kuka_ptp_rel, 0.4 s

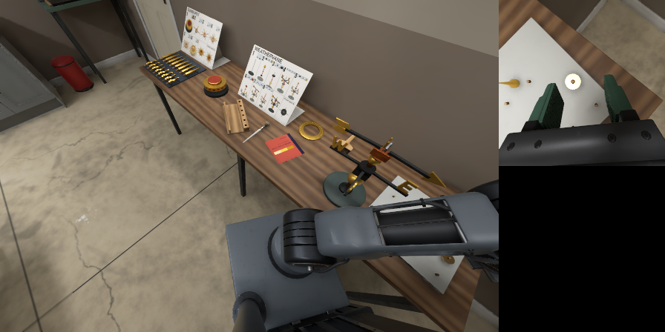R joints 107 41 101 -45 -2 -143, -107 -562 163, -16 -61 -77, -98 18 6, 56. Torso joints 532. Base. Camera 8 151 786, 52 -12 -84, -22 -98 0

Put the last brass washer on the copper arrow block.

PTP_REL {A1 3.62, A2 10.50, A3 -6.15, A4 -13.52, A5 -17.15, A6 1.35}
